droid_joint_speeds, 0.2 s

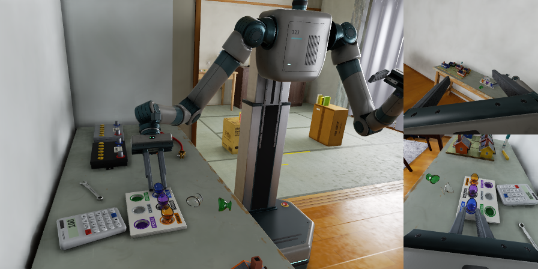R joints -15 30 48 96 61 -69 141, 436 -694 28, 72 0 -69, 0 -100 0, 28. L joints 20 13 -11 124 -107 64 -4, 568 0 328, 38 -92 -7, -83 -37 42, 128. Torso joints 758. Camera 1162 -811 443, -90 31 -32, 31 95 4

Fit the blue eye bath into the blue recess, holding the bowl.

[0.00, 0.00, 0.00, -0.01, 0.00, 0.00, 0.00, 0.67, 0.00, 0.00, 0.00, 0.00, 0.00, 0.00, 0.00, 0.00, 0.000]
